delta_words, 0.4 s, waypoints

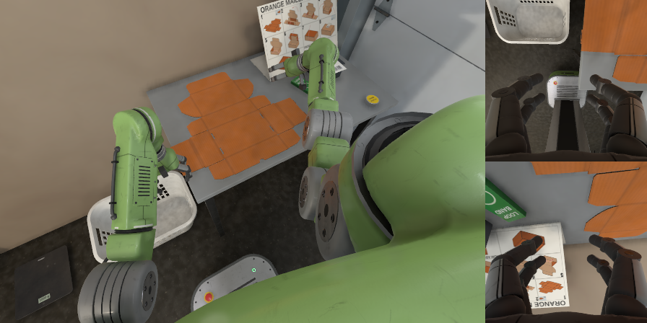R 161 597 777, -34 72 61, -90 -5 -44, 71, tips 18 -44 147, 18 44 146, -18 44 146, -18 -43 146. L -221 616 295, 0 100 0, 88 0 47, 72, tips 18 44 147, 18 -43 147, -18 -43 147, -18 44 147. Base. Camera 1517, 0 86 50, 100 0 0

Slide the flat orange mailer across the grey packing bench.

R right 11 down 6 near 7 tipnear 3 ccw 3 tipright 4t500500500i500500500m500500500r500500500 L right 0 open 1t500500500i500500500m500500500r500500500 B500500500
